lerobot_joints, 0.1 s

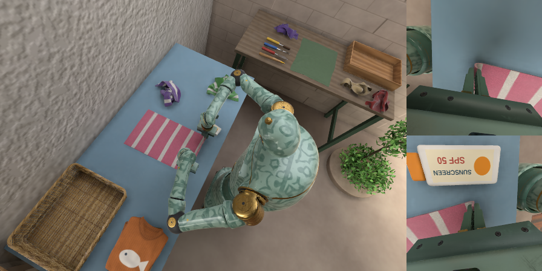R joints 91 35 -106 117 105 -90 21, 379 -126 31, -10 -1 -100, -100 0 10, 3. L joints 62 34 -72 117 108 -123 30, 382 121 33, -10 -1 -100, 100 1 -10, 4. Torso joints 275. Base. Camera 295 417 1148, 8 -43 -90, -90 -42 12
{"right_j1.pos": 90.7, "right_j2.pos": 34.9, "right_j3.pos": -105.9, "right_j4.pos": 117.1, "right_j5.pos": 105.5, "right_j6.pos": -90.5, "right_j7.pos": 21.0, "right_grip.pos": 3, "left_j1.pos": 62.3, "left_j2.pos": 34.2, "left_j3.pos": -72.5, "left_j4.pos": 116.8, "left_j5.pos": 108.5, "left_j6.pos": -123.4, "left_j7.pos": 29.5, "left_grip.pos": 4, "t1.pos": 274.8, "forward.pos": 0.0, "left.pos": 0.0, "turn_left.pos": 0.0}

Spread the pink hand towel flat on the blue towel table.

{"right_j1.pos": 91.2, "right_j2.pos": 34.0, "right_j3.pos": -104.9, "right_j4.pos": 111.1, "right_j5.pos": 115.1, "right_j6.pos": -91.9, "right_j7.pos": 14.6, "right_grip.pos": 0, "left_j1.pos": 65.5, "left_j2.pos": 32.7, "left_j3.pos": -73.3, "left_j4.pos": 110.5, "left_j5.pos": 117.3, "left_j6.pos": -124.7, "left_j7.pos": 27.5, "left_grip.pos": 0, "t1.pos": 274.8, "forward.pos": -0.1, "left.pos": 0.3, "turn_left.pos": 0.0}
